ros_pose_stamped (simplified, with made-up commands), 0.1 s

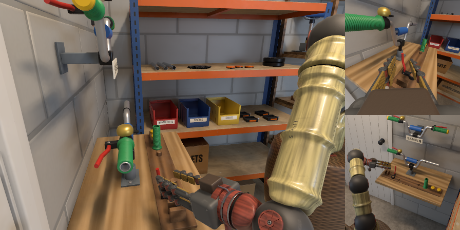R 631 310 105, 57 -78 -24, -78 -61 13, 42. Base. Camera 639 767 435, -2 -95 -32, -100 2 0
pose: {position: {x: 0.6313, y: 0.3105, z: 0.1049}, orientation: {x: 0.725, y: -0.309, z: 0.530, w: 0.314}}
gripper: {position: 0.0415}
base: {forward: 0.0000, left: 0.0000, turn_left: 0.000}

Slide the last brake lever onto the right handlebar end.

pose: {position: {x: 0.6337, y: 0.3066, z: 0.1045}, orientation: {x: 0.724, y: -0.310, z: 0.529, w: 0.315}}
